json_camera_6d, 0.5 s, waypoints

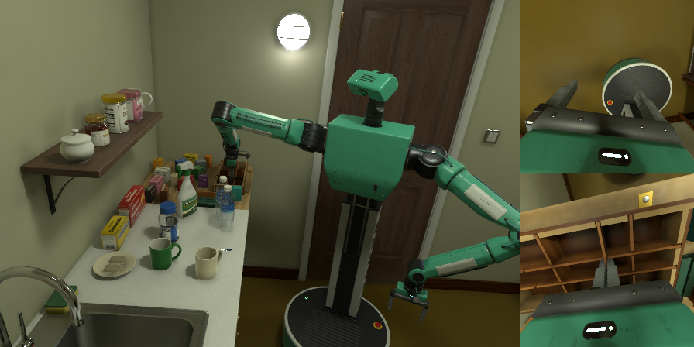R -161 22 2045, -5 91 40, -2 40 -91, 3. L 584 559 1454, -6 91 41, -89 -23 39, 110. Base. Camera 1804, 6 -91 -41
{"right": {"position": [-0.161, 0.022, 2.045], "rotation": [0.999, 0.052, -0.004, -0.025, 0.403, -0.915], "gripper": 0.003}, "left": {"position": [0.584, 0.559, 1.454], "rotation": [-0.452, 0.340, -0.825, -0.890, -0.230, 0.394], "gripper": 0.110}, "base": [0.000, 0.000, 0.000]}

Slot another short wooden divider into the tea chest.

{"right": {"position": [-0.162, 0.023, 2.045], "rotation": [0.998, 0.060, -0.001, -0.025, 0.400, -0.916], "gripper": 0.014}, "left": {"position": [0.584, 0.558, 1.454], "rotation": [-0.452, 0.339, -0.825, -0.890, -0.230, 0.393], "gripper": 0.110}, "base": [0.000, 0.000, 0.001]}
